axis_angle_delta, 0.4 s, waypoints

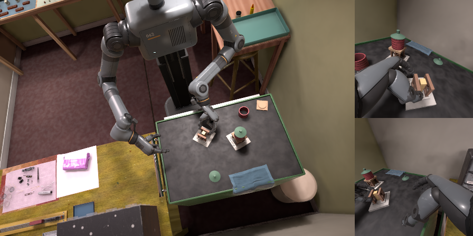R 511 -184 115, -12 69 -71, 98 18 1, 55, tips 17 -2 124, 28 94 125, 6 44 75, -13 40 67. L 490 55 63, 48 -51 -71, -64 -76 12, 28, tips 17 -14 124, 26 -73 125, 6 -45 64, -14 -43 56. Base. Camera 872 -16 1167, -41 -5 -91, 25 95 -17

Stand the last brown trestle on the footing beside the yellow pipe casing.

right position: 0.0 0.0 0.0; rotation: -0.61 -0.72 0.34 0.2; gripper: 5.5; thumb: 0.0 -0.1 0.0; index: 0.0 -0.1 0.0; middle: 0.0 0.0 0.1; ring: 0.0 0.0 0.0
left position: 0.0 0.0 -0.4; rotation: -0.73 0.68 -0.07 0.8; gripper: 1.3; thumb: 0.2 -1.1 -0.1; index: -0.1 1.1 -0.2; middle: 0.0 0.1 0.0; ring: 0.0 0.1 0.0
base: 0.0 0.0 0.0
